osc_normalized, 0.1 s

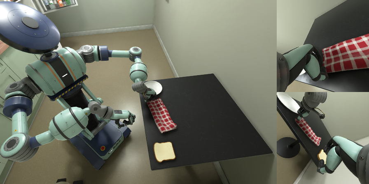R 592 31 151, 37 -8 -93, 52 84 14, 18, tips 17 24 107, 17 70 108, 6 44 75, -10 40 66. L 537 326 29, -2 -8 -100, -25 -96 9, 12, tips 17 -27 106, 18 -65 107, 6 -43 74, -10 -40 65. Camera 884 -186 826, -44 50 -75, 78 62 -5

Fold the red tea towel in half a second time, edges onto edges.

[0.000, 0.000, 0.000, 0.000, 0.000, 0.000, 0.62, 0.000, 0.000, 0.000, 0.000, 0.000, 0.000, 0.000, 0.000, 0.000, 0.000, 0.000, 0.000, -0.008, -0.013, -0.013, 0.022, 0.002, 0.085, 0.79, -0.002, -0.018, -0.006, 0.001, 0.015, -0.009, -0.001, 0.001, -0.011, 0.000, 0.000, 0.000]
